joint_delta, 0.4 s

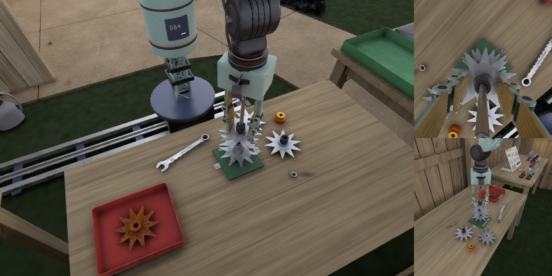R joints 4 53 80 0 47 -131, 949 -62 177, 0 0 -100, -80 -60 0, 58. Torso joints 164. Camera 1362 -327 741, -58 21 -79, 39 92 -4

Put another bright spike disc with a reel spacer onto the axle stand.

R500471490500539500500
